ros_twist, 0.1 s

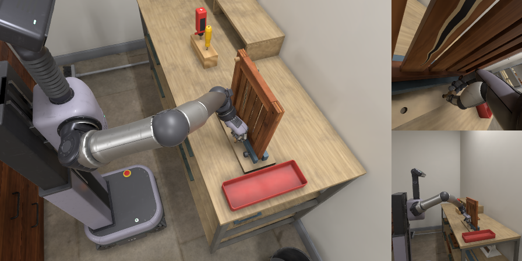R 578 -150 58, 0 0 -100, 58 -81 0, 7, tips 12 27 104, 20 45 105, 4 50 106, -9 36 47. Base. Camera 260 -578 877, 18 51 -84, 95 -32 1

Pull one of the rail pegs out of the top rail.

twist: {linear: {x: 0.005, y: 0.002, z: -0.008}, angular: {x: 0.00, y: 0.00, z: 0.00}}
gripper: {position: 0.000}
thumb: {thumb_x: 0.000, thumb_y: 0.000, thumb_z: 0.000}
index: {index_x: 0.000, index_y: 0.000, index_z: 0.000}
middle: {middle_x: 0.000, middle_y: 0.000, middle_z: 0.000}
ring: {ring_x: 0.000, ring_y: 0.000, ring_z: 0.000}
cmd_vel: {linear: {x: 0.000, y: 0.000}, angular: {z: 0.00}}
